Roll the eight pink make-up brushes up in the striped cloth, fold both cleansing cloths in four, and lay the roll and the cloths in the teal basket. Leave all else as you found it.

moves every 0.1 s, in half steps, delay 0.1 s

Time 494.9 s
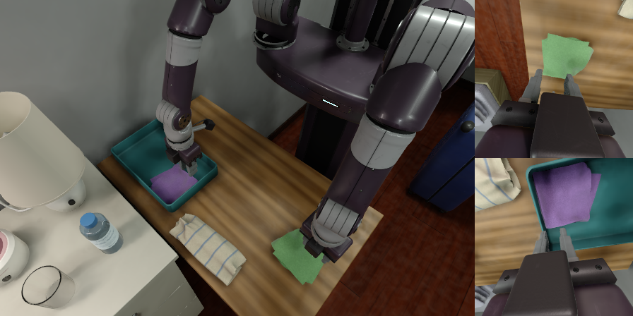C553 R464674368500600500426500568028e487558397 L547671307505600507434498575046e561552332

R569500456498500499503 L527494487500510500500
R568500458 L527494487500508500500
R568500458500500500503 L526492488500508500500
R566498457 L524492488500510500500
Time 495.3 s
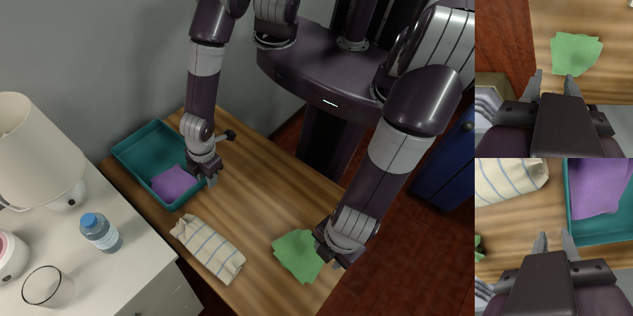C553 R479675358499600500426499568034e496558391 L552670304505600507439498579046e565551330

R566498457498500499503 L525492486500510500497
R568500458 L524492488500508500500
R568502458499500497503 L526492488500508500500
R566500457 L526492488500510500500
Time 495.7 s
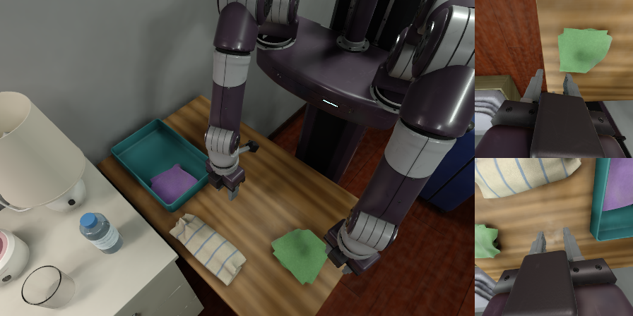C553 R493675349500600500426500568040e505560385 L558668301506600507445497583043e569550328

R566500457500500500503 L527492487500510500500
R566500457 L524492488500508500500
R566500457498500499503 L524492488500508500500
R566502457 L526492488500510500500
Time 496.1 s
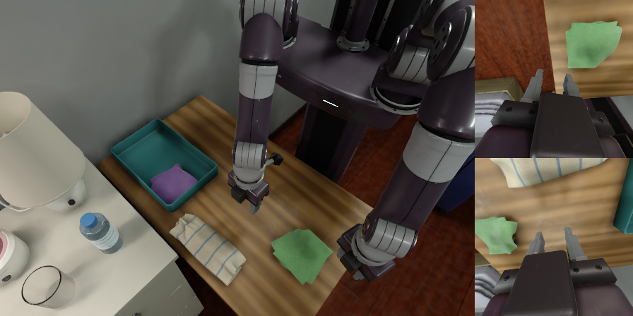C553 R507675339499600500426499568046e515563381 L564667298506600507451497587043e572549327

R565506459 L526492488500510500497
R563514460 L524492488500508500500
R561520459 L524492488500508500500
R561524459 L524494488500508500500
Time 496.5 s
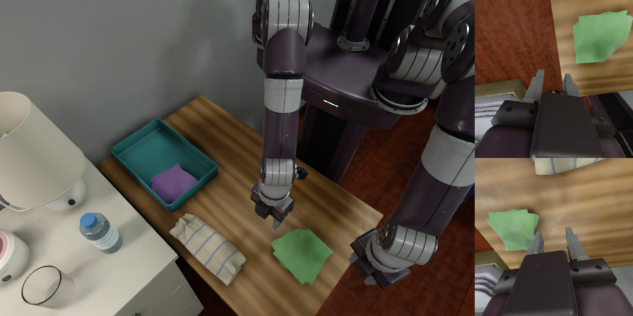C553 R521678329499600500426499568046e523569376 L569666295506600507457496590040e576549326

R560524461 L523494489500508500500
R547518470 L520494492500508500500
R530512481 L513494496
R513506491
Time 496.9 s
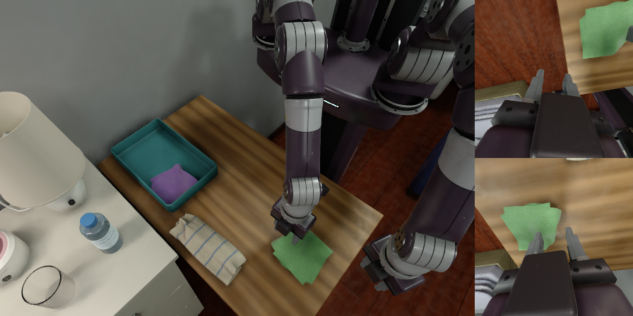C553 R531682322500600500426499568046e529578373 L573665292506600507462496592040e579549325

L501496503
hold
hold
hold
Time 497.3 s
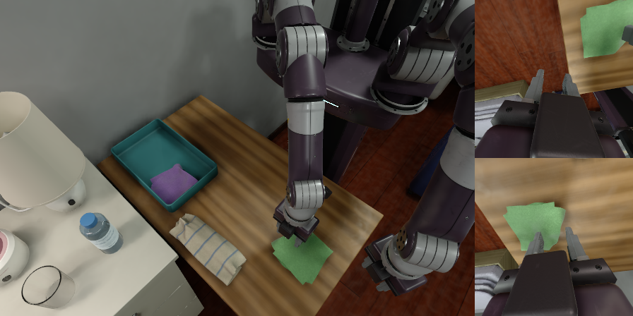C553 R532683322500600500426500568046e529578373 L573665292506600507462496592040e579548325

R500498504497500496497
R498500504495502493494
R497500505490504488500
R496500509486504484496
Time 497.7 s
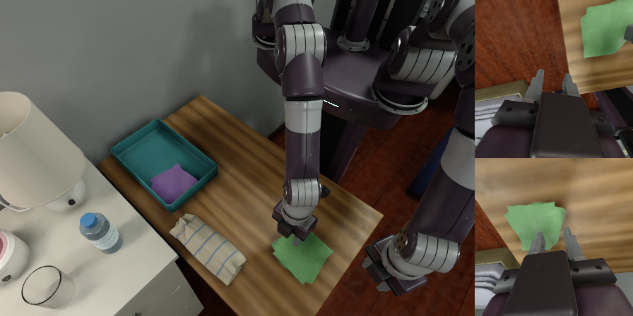C553 R531683322505600496428506569040e527577374 L574665292506600507462496592040e579548325

R496500509485504481500
R496500509485504481496
R496500509485506481500
R496500509484506483500
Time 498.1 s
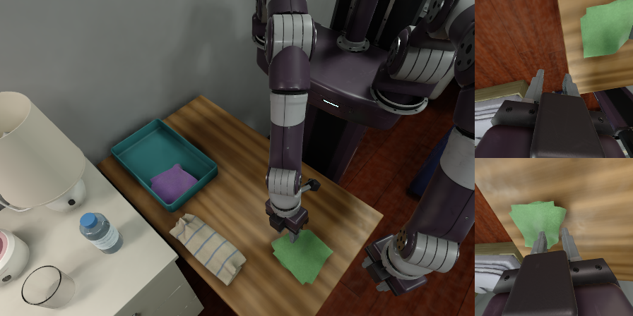C553 R530683323518597484432524569032e522574377 L574665292506600507462496592040e579549325

R497506505488504485500
R501514503492502489500
R504520500
R505524498496500498497
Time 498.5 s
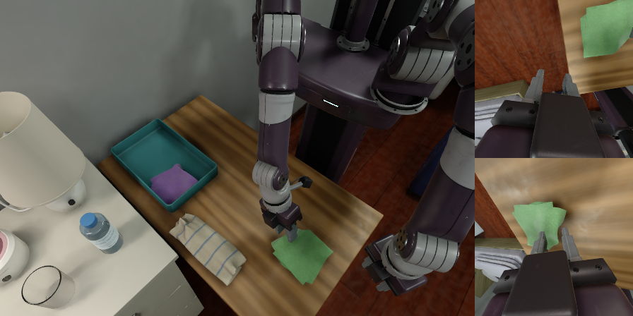C553 R530687324525594478435533569032e520577379 L573665292506600507462496592040e579549325

R506524496
R506522496
R505516498
R503510499
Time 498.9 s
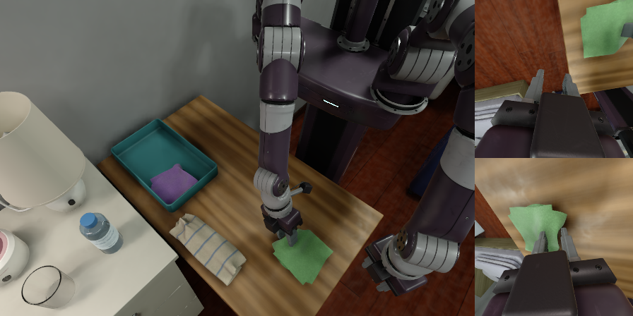C553 R532691322525594477436534568029e520582378 L574665292506600507462496592040e579548325

hold
R502500501
hold
hold
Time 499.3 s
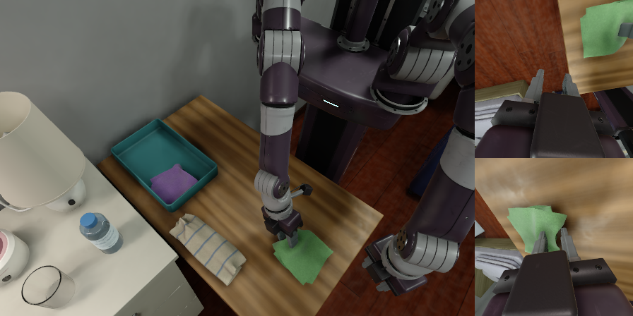C553 R532692322525594476436534568029e520583378 L574665292506600507462496592040e579549325

hold
R500498504497500496500
R500496504493502492500
R501494503489500486500
R503494504485500481500
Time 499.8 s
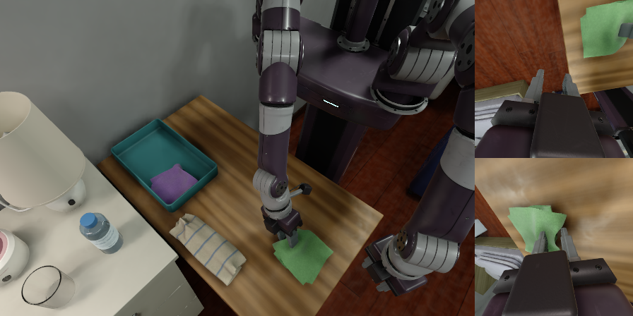C553 R532692322529592473438539568029e519584380 L574665292506600507462496592040e579549325

R503494504483500480500
R503494504481500479500
R507496499481500479500
R509498496483502480500
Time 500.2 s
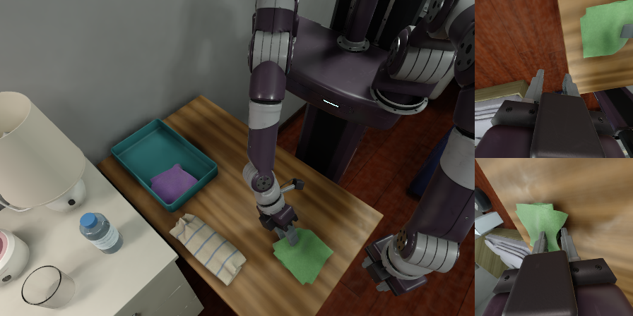C553 R533691322541583462444556561029e515590387 L573665292506600507462496592040e579549325

R507500495486500484500
R504500497489500490500
R503498499
hold
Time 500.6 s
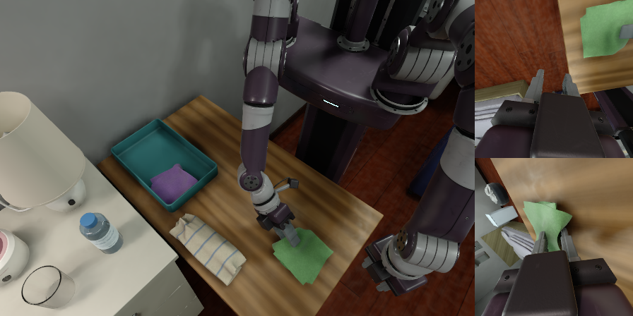C553 R534691321549575455450566556029e514594389 L573665292506600507462496592040e579549325

R501498503498500499500
hold
hold
hold
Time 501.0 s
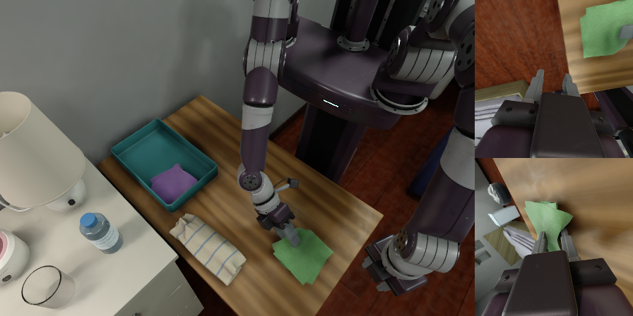C553 R534691321549574454451567556029e514594390 L574665292506600507462496592040e579549325

hold
hold
R500500504
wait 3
R502498501500500500494
R502500501
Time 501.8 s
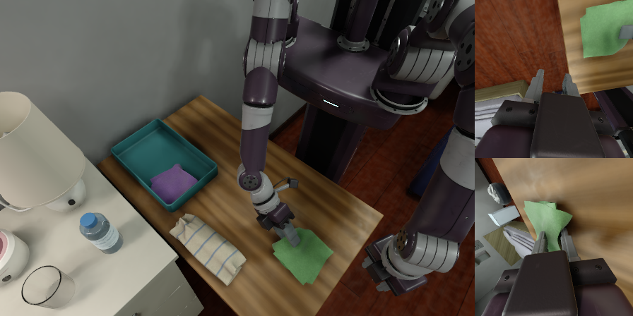C553 R534692321549574454451567556029e514594390 L574665292506600507462496592040e579549325

R504502502500500500494
R504502500500500500494
R503500499500500500494
R503500499500500500494
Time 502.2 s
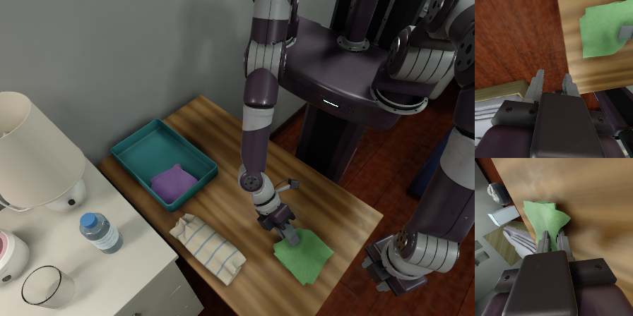C553 R535692321549574455451567556015e514595389 L574665292506600507462496592040e579549325

R503500499500500500494
R502500501500500500496
R501500503500500500497
hold
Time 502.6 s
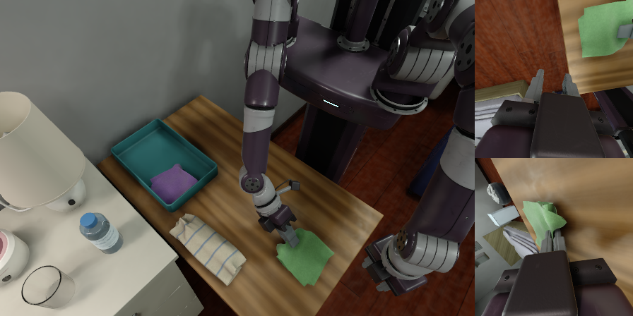C553 R535693320549575455451566556006e514596389 L574665292506600507462496592040e579549325

hold
R501498503500500500497
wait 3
R496492503501500503500
R495482506504500506500
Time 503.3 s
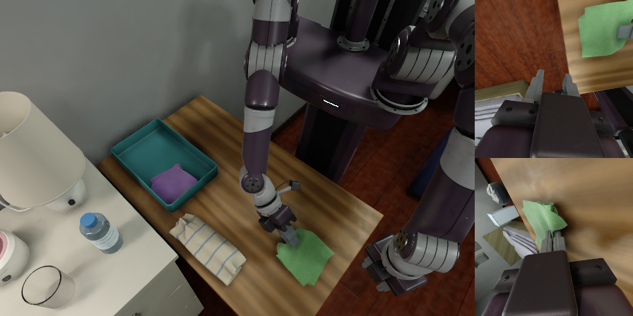C553 R535692320549575455450566556006e514595389 L573665292506600507462496592040e579549325

R490468511507500508500
R487458513510500512500
R482456513515504514500
R482456513517506515500
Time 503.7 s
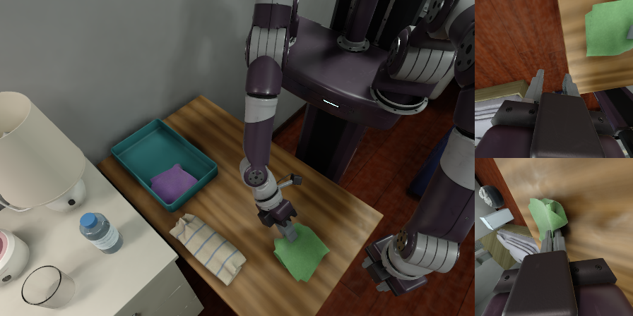C553 R532685322542582461446557562006e515583388 L574665292506600507462496592040e579549325

R480456512520506514500
R479454514521508515500
R479456514521510515500
R479454514521510515504
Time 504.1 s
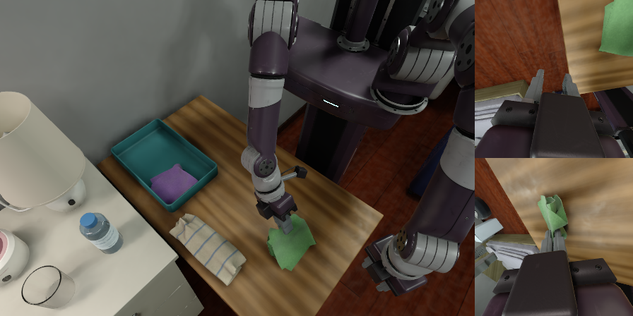C553 R528676325530591471445542572006e516569385 L573665292506600507462496592040e579549325

R476458517521512515500
R476462517520514514504
R473466518518516513500
R470468519515518514500
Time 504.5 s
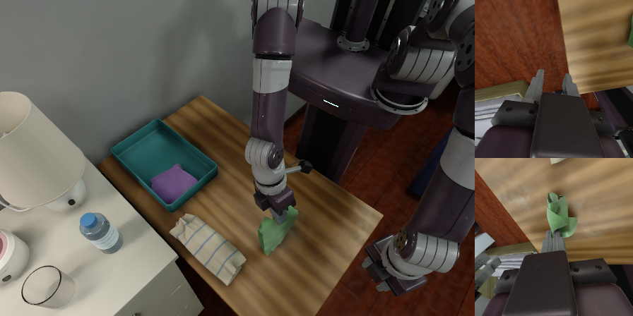C553 R523668328519596482450526583003e517559383 L574665292506600507462496592040e579549325

R469470518515518514500
R471472517516518513500
R469472518518520513500
R470472519516520513500
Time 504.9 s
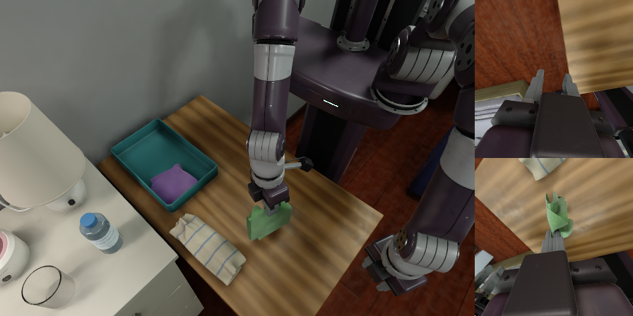C553 R516661332507599492462510592003e518554383 L574665292506600507462496592040e579549325

R477476515512514511500
R484484510508510506500
R492492507504506504500
hold
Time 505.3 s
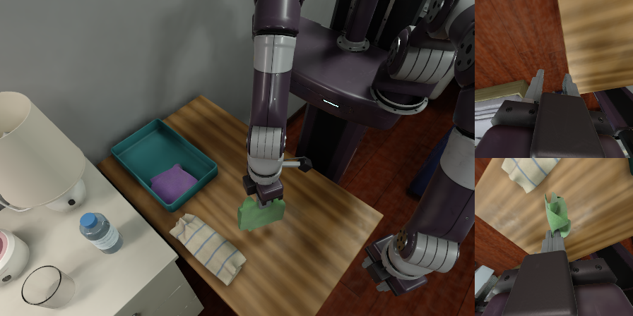C553 R513659334502600497467504594003e518552384 L574665292506600507462496592040e579549325

hold
hold
hold
hold
hold
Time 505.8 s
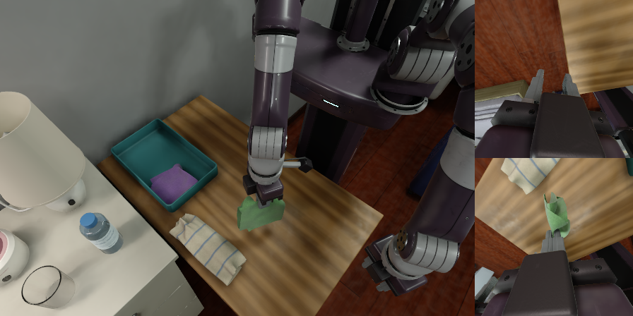C553 R513659334502600497467503594003e518552384 L574665292506600507462496592040e579549325

R489496508502498501500 L495498502499504502500
R477492515502494501500 L488498501499508502500
R460490522504492502500 L480496499497512501500
R446488531505490503500 L472496497497514501500
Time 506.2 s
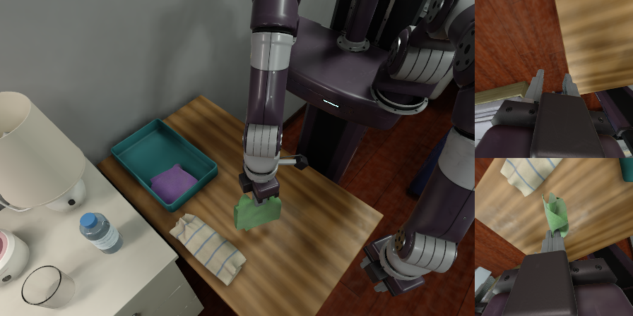C553 R508658336501600499464502593003e515551385 L571665292506600506467496594040e578549325

R441486533504488504500 L470496496498516504500
R439486532504486504500 L470496496498516504500
R440486535504486504500 L471496495498516504500
R440486535504486504500 L471496495498518504500
